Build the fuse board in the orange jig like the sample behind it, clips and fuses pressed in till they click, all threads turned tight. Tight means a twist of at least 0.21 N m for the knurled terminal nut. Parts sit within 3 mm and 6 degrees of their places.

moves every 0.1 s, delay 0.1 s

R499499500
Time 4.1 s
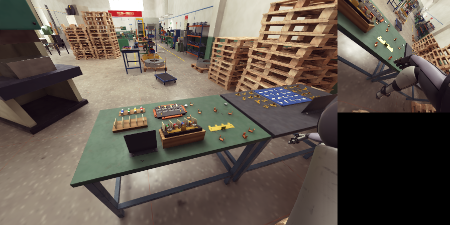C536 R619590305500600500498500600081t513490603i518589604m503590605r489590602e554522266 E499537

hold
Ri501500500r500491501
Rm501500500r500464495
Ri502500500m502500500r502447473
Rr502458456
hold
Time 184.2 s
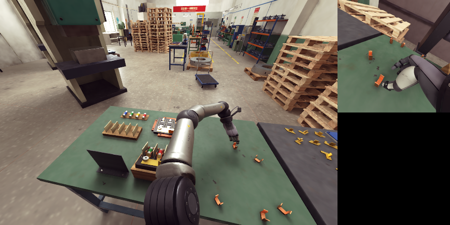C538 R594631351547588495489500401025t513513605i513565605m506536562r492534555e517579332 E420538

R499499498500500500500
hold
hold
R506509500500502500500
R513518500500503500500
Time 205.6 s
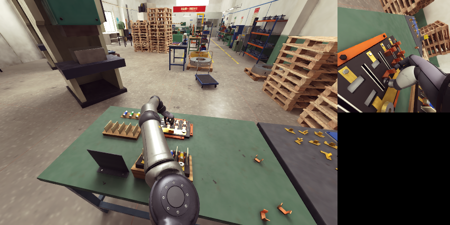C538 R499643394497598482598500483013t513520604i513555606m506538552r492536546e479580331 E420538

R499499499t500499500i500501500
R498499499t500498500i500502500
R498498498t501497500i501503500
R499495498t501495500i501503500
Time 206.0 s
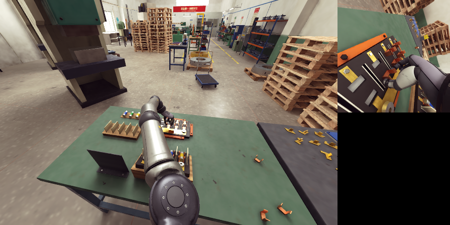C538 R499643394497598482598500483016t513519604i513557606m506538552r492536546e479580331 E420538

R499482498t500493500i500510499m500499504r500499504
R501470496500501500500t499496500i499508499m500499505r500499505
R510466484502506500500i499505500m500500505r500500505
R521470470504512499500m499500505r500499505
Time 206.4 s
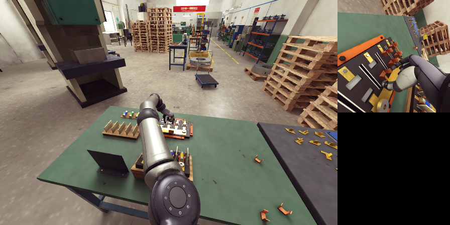C538 R499637393497598482598500482026t513513604i513566605m506537556r492535550e478577331 E420538

R532479455505518498500i500499500m499500505
R539487446506521498500r500499503
R542493442506523497500m500500502
R543496441506524497500
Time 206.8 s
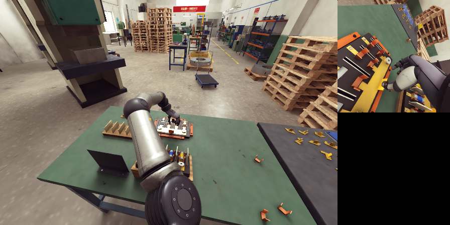C538 R509631380495599489593501464026t513513604i513565605m505537562r492534555e470561325 E420538

R542497440506525496500
R542497440505525496500
R541497441505525495500
R541497441505525495500
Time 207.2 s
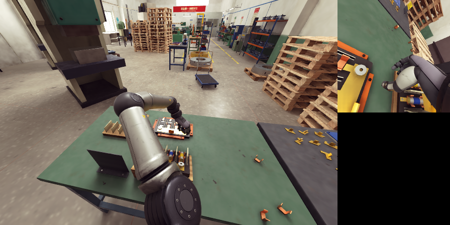C538 R523630361497600497579501439026t513513604i513565605m505537562r492534555e466552320 E420538

R541497442504524494500
R541497442504524494500
R541497442504524494500
R540497442503524494500
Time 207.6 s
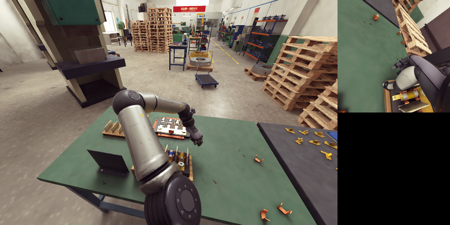C538 R536629342503600503559500420026t513513604i513565605m505537562r492534555e467550319 E420538

R540497442503524494500
R540497442502524493500e521503512
R541497443502524493500
R540497443502525493500
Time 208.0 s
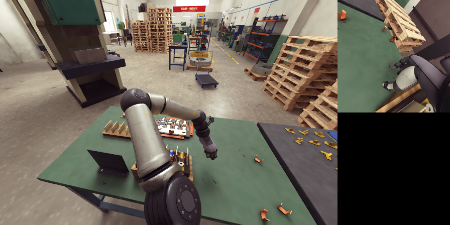C538 R550628323511599505535500406026t513513604i513565605m505537562r492534555e471550321 E420538

R540497443501525493500
R540497443501524492500
R540497443500524492500
R540497443500524492500
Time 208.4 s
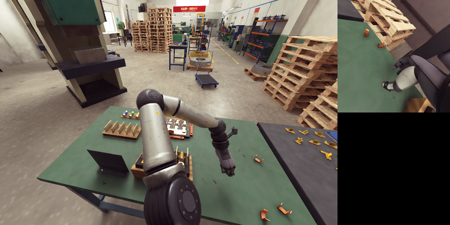C538 R564628305520598502507500400026t513513604i513565605m505537562r492534555e482553327 E420538

R540497443499524493500
R540497444499524493500
R540497444498524493500
R539498446498523493500
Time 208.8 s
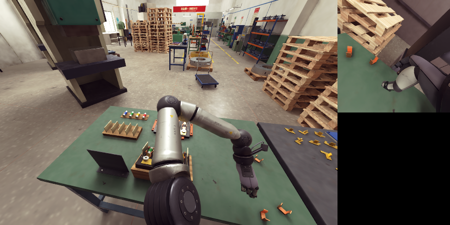C538 R578627286527596495479500402026t513513604i513565605m505537562r492534555e498562332 E420538

R531507457498518494500
R520517472499511496500
R509518486499506498500
hold
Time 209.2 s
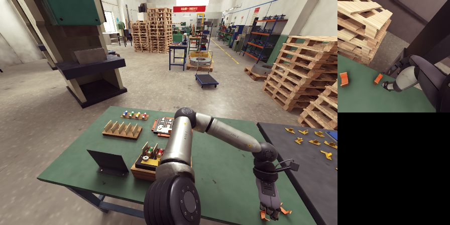C538 R588630273531594487461500408026t513513604i513565605m505537562r492534555e514576333 E420538

hold
hold
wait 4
R498498500
hold
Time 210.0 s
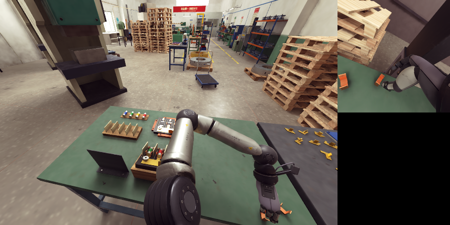C538 R588632272531594486459500409026t513513604i513565605m505537562r492534555e516578333 E420538

hold
hold
R503510498
R508521496
R508531496
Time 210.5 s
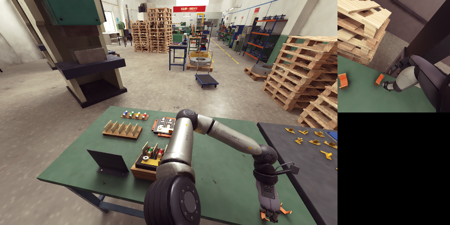C538 R588632272531594486459500409026t513513604i513565605m505537562r492534555e516578333 E420538

R506534497
R502531498
R500525498
R499515499
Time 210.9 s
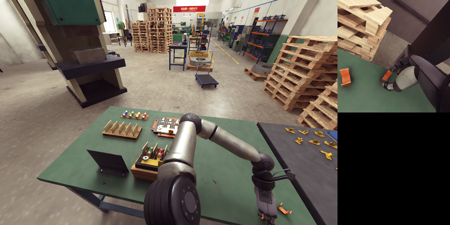C538 R591643271531594486459499409026t513513604i513565605m505537562r492534555e520583331 E420538

hold
hold
hold
hold
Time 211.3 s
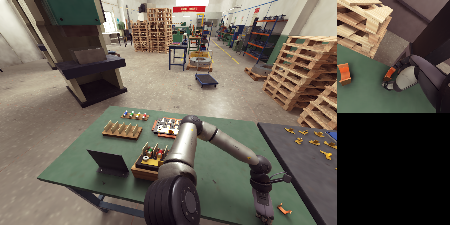C538 R591647271531594486459500409026t513513604i513565605m505537562r492534555e521584331 E420538

Rt500505500i500495500
hold
hold
Rt500504500i500496500
Ri500496500
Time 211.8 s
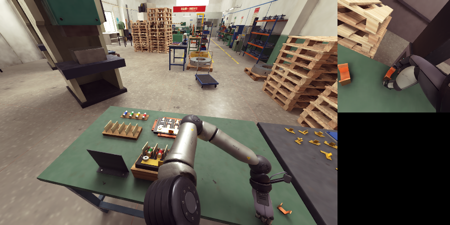C538 R591647271531594486459500409019t513517604i513561605m505536562r492534555e521584331 E420538

Rt500503500i500496500
Rt500504500i500496500
Ri500496500
Rt500501500i500498500
Rt500505499i501494499m500500499r500500499
Rt500510497i501490497m500500497r500500497
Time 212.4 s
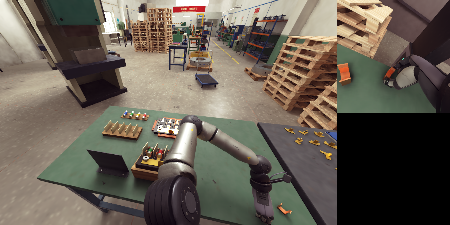C538 R591646271531594486459500409014t513520605i513557606m505536562r492534555e521584331 E420538

Rt500511497i501489497
Rt501512497i502488497m500500497
Ri502489497m500500497r500500498
Rr500500498
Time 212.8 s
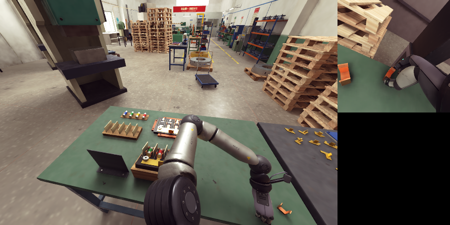C538 R591647271531594486459500409012t513521604i513556605m505537559r492534553e521584331 E420538

Rm500500497r500500498
hold
Rm500500498r500500498
R499497500m500500498
R499484500
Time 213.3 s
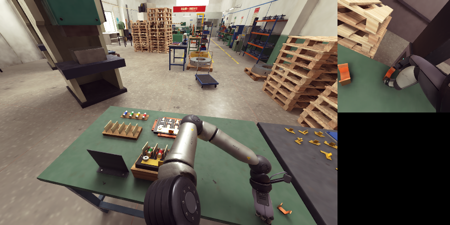C538 R591647271531594486459500409012t513521604i513556605m505537555r492534549e521584331 E420538

R496471503500498500500m500501498r500501498
R484469516501492500500
R471475531501486501500
R460484544502482501500
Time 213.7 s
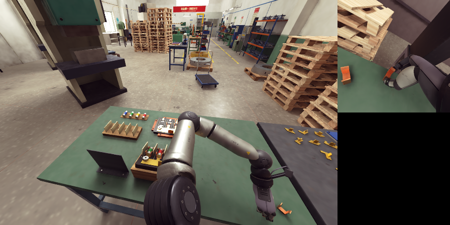C538 R588639274531594488463500407013t513521604i513556605m505538553r492535547e518581332 E420538

R455488549501480502500r499501500
R454490550501479502500
R454491550501478502500
R455492551501478502500
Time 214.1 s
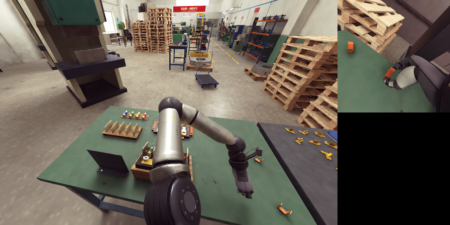C538 R575635290531595496485501401013t513521604i513556605m505538553r491536547e499564333 E420538

R454492551501478502500
R454492551501479502500
R454491551501479502500e452480475
R455491551501479503500
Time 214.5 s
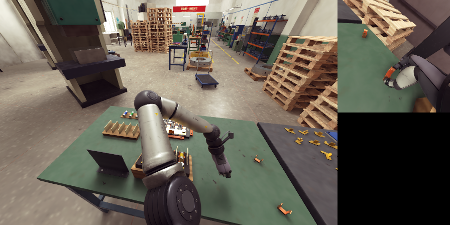C538 R560632308529595505511502401013t513521604i513556605m505538553r491536547e480554327 E420538

R455492551501478503500
R456492551500478503500t503512498i501489497
R455492551500479503500
R455492551500479502500
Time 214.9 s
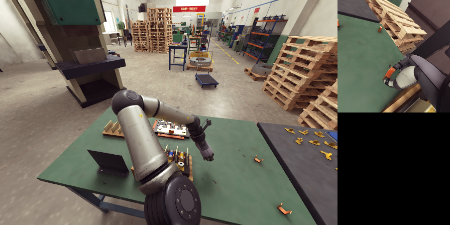C538 R545630325524596512535503406013t514521604i513556605m505538553r491536547e466550318 E420538

R455493551500479502500
R455495552500478503500t500512497
R455497552500478503500
R455499552500478503500
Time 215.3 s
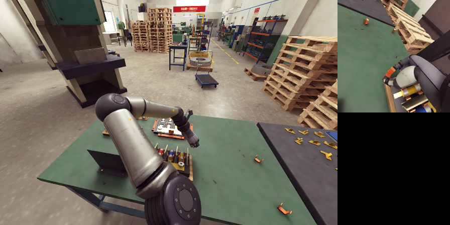C538 R530628343518597517557504418013t515521605i513556605m505538553r491536547e458549312 E420538

R456501551500479502500
R455501552500479502500
R455501552500479503500e500507504
R455501552499478503500e503507507
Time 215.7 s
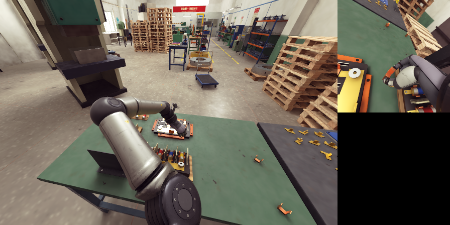C538 R515629361511597520575505434013t514521605i513556605m505538553r491536547e455551310 E420538

R456502552499478503500
R456504552499478502500
R456506552499479502500t499511497
R457511551499479502500
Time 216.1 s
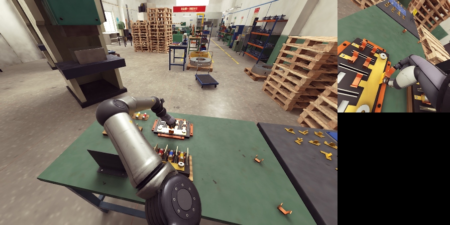C538 R500630379504598520589506454013t514521605i513556605m505538553r491536547e456554313 E420538

R460516548499480502500
R469522537500484501500
R478524525500489501500
R489518513
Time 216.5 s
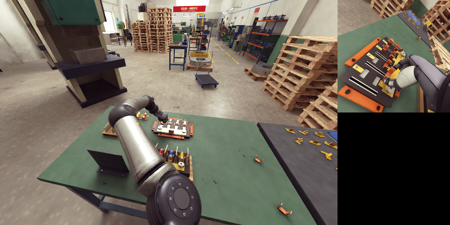C538 R487636393498598519596507474013t513521605i513556605m505538553r491536547e459564319 E420538

R495509505
R499502501501499501500
hold
hold
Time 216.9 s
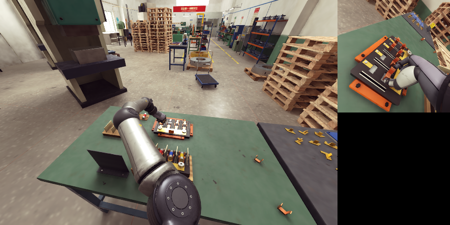C538 R485639396497598519597507477013t513521605i513556605m505538553r491536547e461568321 E420538

hold
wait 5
R501501498500499500500
R501503498501498501500
R501505499
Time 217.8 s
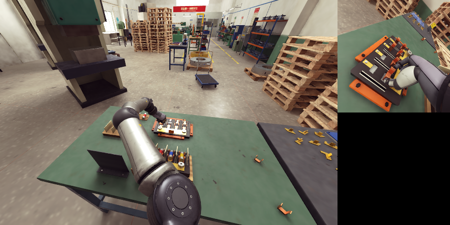C538 R485640396497598519597508478013t513521605i513556605m505538553r491536547e460568321 E420538

R501505499
R503504501
R504503502
R504501501502500498500
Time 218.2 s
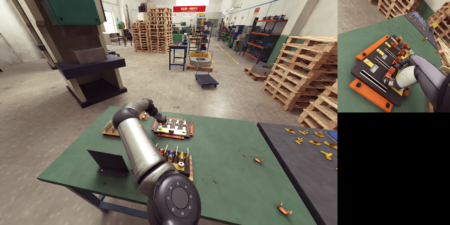C538 R486641396495598520597509479013t513521605i513556605m505538553r491536547e460568321 E420538

R502501499506500496500
R499500496511499492500
R497502494514499489500
R497503494511500491500
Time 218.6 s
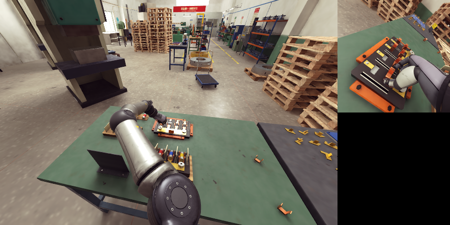C538 R486642396500596527598505480013t513521605i513555605m505538552r491536547e458569320 E420538

R497503495
hold
hold
hold
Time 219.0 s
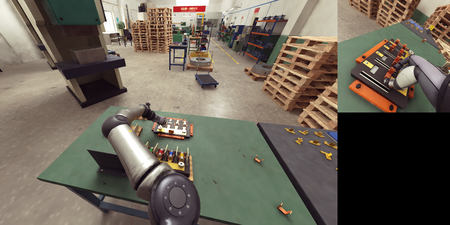C538 R485643396507594534598500480013t513521604i513555605m505538552r491536547e452572315 E420538

hold
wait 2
R501500499
hold
hold
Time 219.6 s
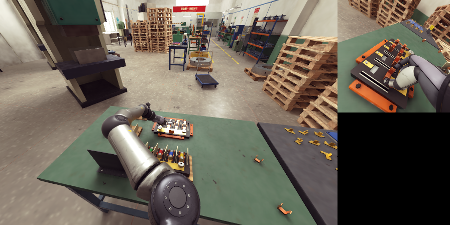C538 R485643396506594534598500480013t513521604i513555605m505538552r491536547e452572315 E420538

Rt501506499i501495499
R500499499t499500500i500500501
Rt500498500i500502500
Rt500497500i500502500
R500498499t500496500i500503500
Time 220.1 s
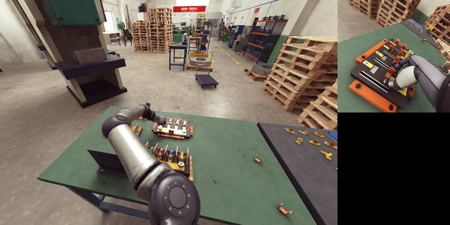C538 R485643395506594534598500480015t513519605i513557606m505538552r491536547e452572315 E420538

R500495499t500493500i500508500m500499502r500499502
R500482499t500495500m500499506r500499504
R503469497m500499507r501498505
R516465490500502500500m500500506r501499505
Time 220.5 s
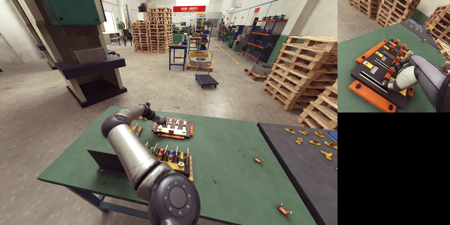C538 R485642395507594534598500480024t513513605i513564606m505537555r491535549e452571315 E420538

R533469482499505500500m500500504r500499504
R549480475498508500500
R558489472498509500500m500500502
R562494469498510500500r500500501
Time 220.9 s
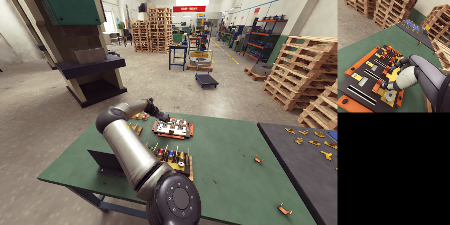C538 R494631391508594533597500476026t513513605i513565606m505536561r491533555e453562313 E420538

R564496468498510500500
R564496468498510501500
R564497468498510501500
R563497468498510501500
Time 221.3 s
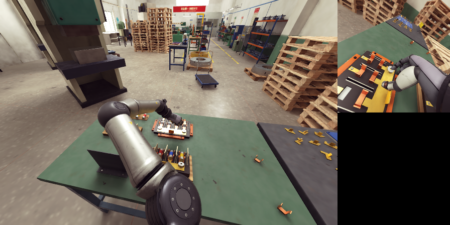C538 R515630381511595529594500465026t513513605i513565606m505536562r491533555e457556314 E420538

R563497468498511501500
R563497468498511501500
R563497468497510501500e533492516
R563497469497510500500e535494516
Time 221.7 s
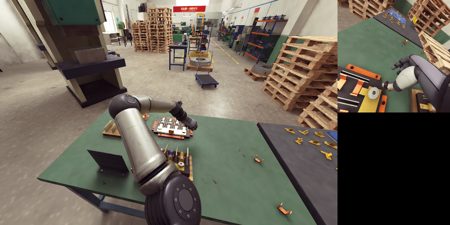C538 R536629371512596526589501454026t513513605i513565606m505536562r491533555e464553319 E420538

R563497469498510500500
R563497468498510501500
R563497468498510501500
R563496468498510501500
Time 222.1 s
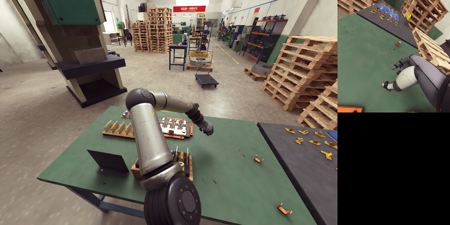C538 R557628361514597522583500444026t513513605i513565606m505536562r491533555e476550324 E420538

R563496468498510501500
R563497468498510501500
R563497468498510501500
R563497469498510501500
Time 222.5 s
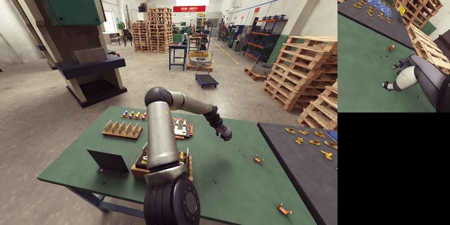C538 R578627350514597518576501435026t513513605i513565606m505536562r491533555e491552328 E420538

R563497468498510501500e545531510
R562497468499510501500e544545510
R562496469499510501500e545562508
R562496470499510501500
